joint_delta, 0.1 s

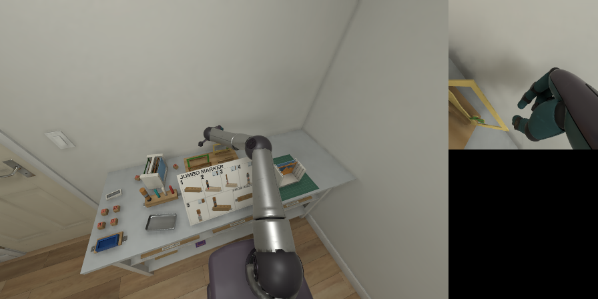R joints 8 77 47 52 68 -49 -139, 829 36 168, 20 -58 -79, 97 22 8, 3, tips 15 34 124, 16 61 125, 6 43 74, -10 40 66, -22 39 59. Torso joints 810. Base. Camera 25 142 856, 70 -11 -71, -15 -99 0

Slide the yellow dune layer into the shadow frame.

R496514491494487509516501t500500500i500501500m500500500r500500499l500500500 B500500500
